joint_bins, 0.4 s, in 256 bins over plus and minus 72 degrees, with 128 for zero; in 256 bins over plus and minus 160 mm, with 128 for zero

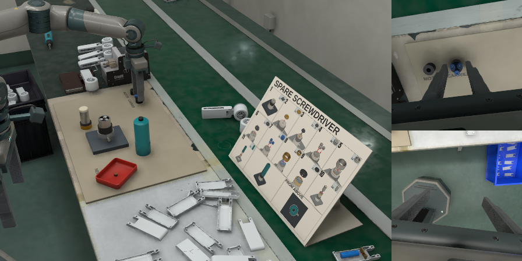R joints 100 64 -76 134 110 -103 73, 408 -309 237, 0 0 -100, 0 -100 0, 128. L joints 87 45 -95 64 91 -83 32, 727 438 40, 0 0 -100, 23 -97 0, 44. Torso joints 598. Base. Camera 651 -1083 897, 16 81 -56, 98 -19 0

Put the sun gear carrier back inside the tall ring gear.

128 128 128 128 128 128 128 255 129 128 128 128 128 127 128 49 128 128 128 128
